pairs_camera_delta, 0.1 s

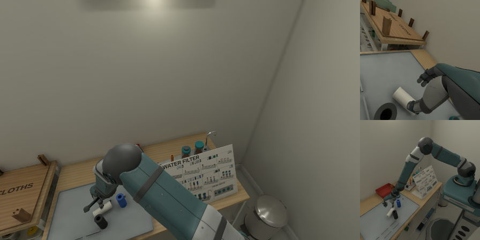R -411 413 814, -11 86 50, -70 -42 57, 52, tips 15 13 125, 22 80 125, 4 80 125. Base. Camera 940, 0 -78 -62

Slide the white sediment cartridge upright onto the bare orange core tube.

position x=+14 y=+12 z=+28 rotation rx=-1.4 ry=+2.8 rz=+5.0 grip=+1 thumb thumb_x=+0 thumb_y=+0 thumb_z=+0 index index_x=+0 index_y=+0 index_z=+0 middle middle_x=+0 middle_y=+0 middle_z=+0 | base forward=+0 left=+0 turn_left=+0.0
